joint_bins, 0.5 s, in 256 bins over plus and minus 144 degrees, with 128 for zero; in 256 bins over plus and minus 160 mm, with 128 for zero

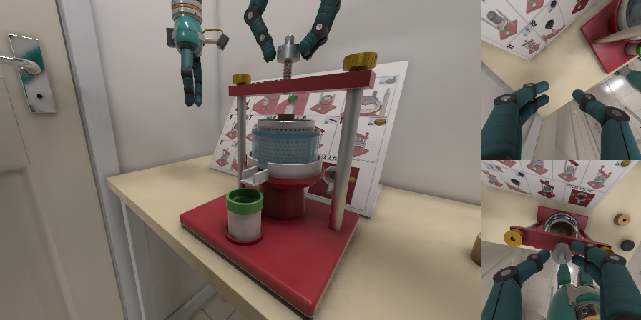R joints 157 18 -99 66 134 -85 156, 434 157 258, 0 -1 -100, 13 -99 1, 32, tips 0 -25 145, 12 24 147, -12 24 147. L joints 108 99 -64 105 -73 99 -104, 464 385 201, -1 0 -100, -75 -66 1, 35, tips 0 27 146, 12 -26 147, -12 -26 147. Torso joints 364. Base. Head 34 15. Camera 169 53 175, 80 55 -26, 56 -83 0

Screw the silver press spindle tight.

123 129 137 129 119 123 79 65 128 128 128 128 128 128 128 128 128 128 128 128 128 128 128 128 71 128 128 128 128 128 128 128 128 128 127 128 128 128 128 128
